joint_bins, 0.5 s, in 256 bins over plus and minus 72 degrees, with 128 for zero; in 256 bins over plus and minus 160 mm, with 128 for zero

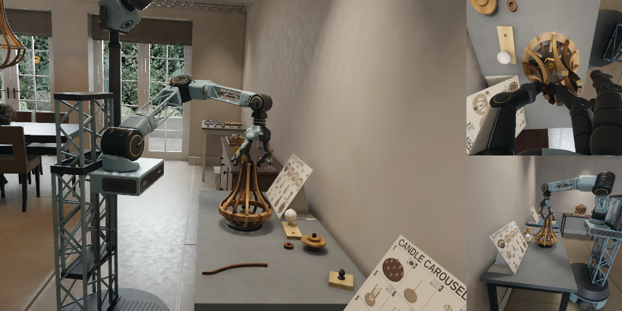R joints -76 62 -91 108 61 83 144, 619 208 311, -1 -4 -100, -100 -10 2, 3, tips 0 -15 175, 30 95 176, 0 12 178, -30 108 171. Torso joints 494. Base. Camera 655 -1475 674, -8 98 -20, 99 10 5

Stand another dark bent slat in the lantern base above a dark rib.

128 128 128 128 128 128 128 15 128 117 132 128 128 128 128 145 134 128 128 128 128 128 128 128
